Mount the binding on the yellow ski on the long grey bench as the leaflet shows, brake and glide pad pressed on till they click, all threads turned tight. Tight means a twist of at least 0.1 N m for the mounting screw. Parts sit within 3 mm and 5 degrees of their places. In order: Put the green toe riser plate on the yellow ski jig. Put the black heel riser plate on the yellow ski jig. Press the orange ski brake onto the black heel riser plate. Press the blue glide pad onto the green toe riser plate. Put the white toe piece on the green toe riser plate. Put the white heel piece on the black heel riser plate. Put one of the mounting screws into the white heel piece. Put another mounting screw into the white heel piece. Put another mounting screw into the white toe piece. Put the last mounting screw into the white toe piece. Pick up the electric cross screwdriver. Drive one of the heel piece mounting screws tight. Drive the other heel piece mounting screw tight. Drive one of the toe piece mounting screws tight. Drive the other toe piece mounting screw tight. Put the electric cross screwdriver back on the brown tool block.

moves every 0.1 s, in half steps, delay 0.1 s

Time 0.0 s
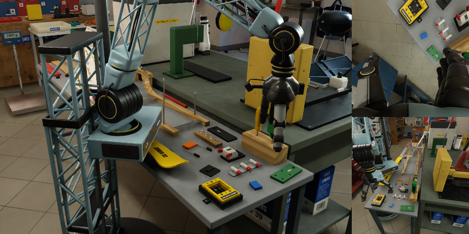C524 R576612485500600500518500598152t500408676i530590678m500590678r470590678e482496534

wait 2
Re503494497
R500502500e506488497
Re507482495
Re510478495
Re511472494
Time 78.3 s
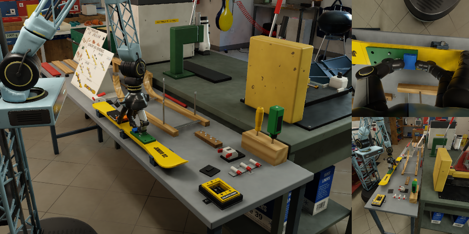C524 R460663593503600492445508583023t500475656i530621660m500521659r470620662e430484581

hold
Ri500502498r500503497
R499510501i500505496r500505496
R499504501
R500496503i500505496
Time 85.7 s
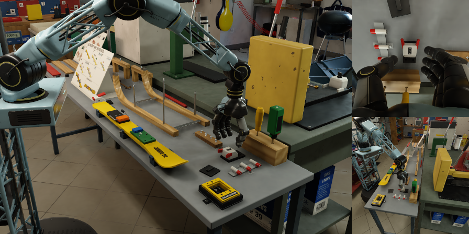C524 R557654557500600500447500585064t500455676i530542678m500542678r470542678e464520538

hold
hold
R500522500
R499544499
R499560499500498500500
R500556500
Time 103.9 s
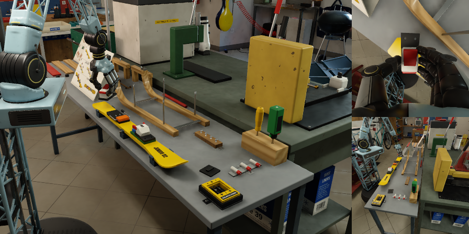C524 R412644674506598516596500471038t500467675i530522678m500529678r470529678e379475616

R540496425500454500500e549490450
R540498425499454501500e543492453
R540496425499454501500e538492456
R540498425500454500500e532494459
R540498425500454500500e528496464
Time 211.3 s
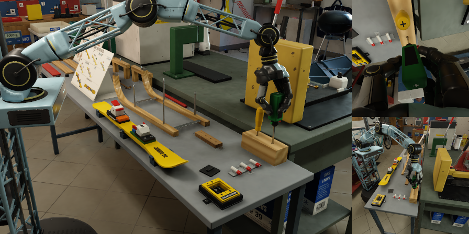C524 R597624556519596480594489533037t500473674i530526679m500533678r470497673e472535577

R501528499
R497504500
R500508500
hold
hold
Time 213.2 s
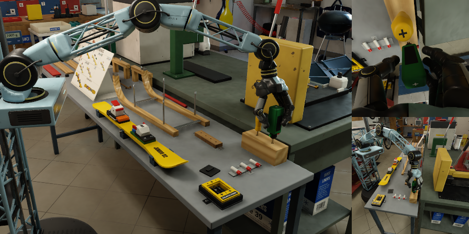C524 R598636556518596481594489533063t500458675i530538678m500545678r470522677e474539578

Rt500498500m500501499r500514500
Rt500501500m500499500
Rm500498500
Rm500497500
Rm500497500
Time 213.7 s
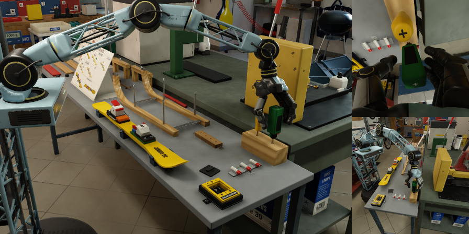C524 R598636556518596481594489533071t500453676i530543678m500547678r470543678e474539578

Rm500497500
Rm500497500
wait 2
R500476500
R500448500
R500420500
R499408501
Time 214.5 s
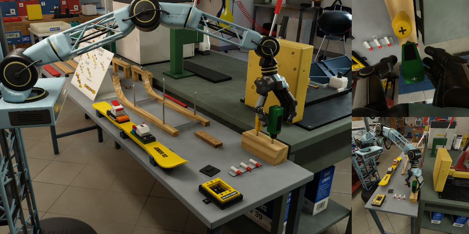C524 R598631556518596480594489533067t500454676i530543678m500544678r470543678e474537577

R500404500
R500408500
R500426500
R500448500
R500472500
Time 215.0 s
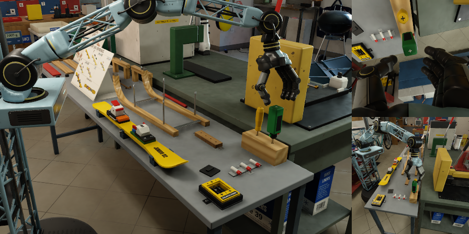C524 R598609556518596481594489533067t500454676i530543678m500544678r470543678e471530576

hold
hold
hold
hold
hold
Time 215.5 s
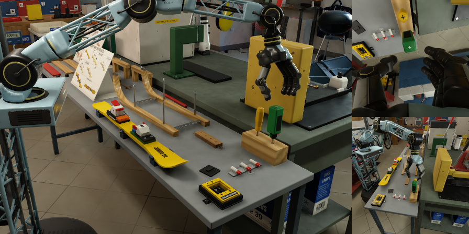C524 R598606556518597481594489533067t500454676i530543678m500544678r470543678e470530575

hold
hold
hold
hold
hold
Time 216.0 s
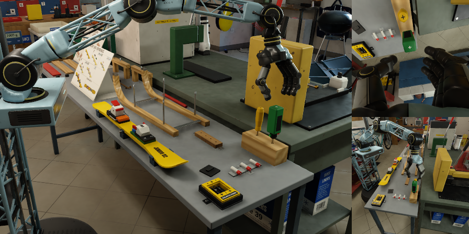C524 R598606556518596481594489533067t500454676i530543678m500544678r470543678e470530575

hold
hold
hold
hold
hold
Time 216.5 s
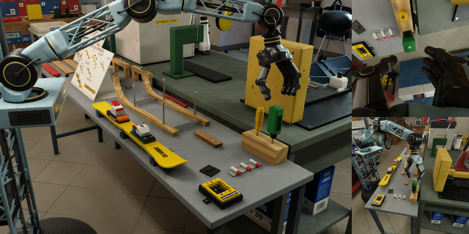C524 R598606556518596481594489533067t500454676i530543678m500544678r470543678e470530575

done
